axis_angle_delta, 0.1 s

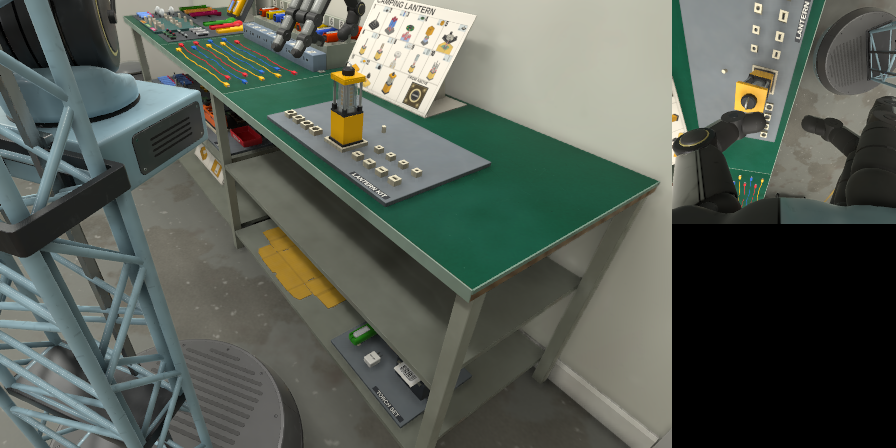R 532 -187 1070, 1 0 -100, -91 41 -1, 44, tips 0 -35 158, 30 119 162, 0 32 160, -30 118 163. Camera -335 -523 1288, 75 27 -60, 36 -93 2

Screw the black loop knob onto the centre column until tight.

position: 0.0 0.0 -0.2; rotation: 0.21 0.97 -0.08 0.2; thumb: 0.0 0.0 0.0; index: 0.0 0.3 -0.3; middle: 0.0 0.0 0.0; ring: 0.0 0.5 -0.4
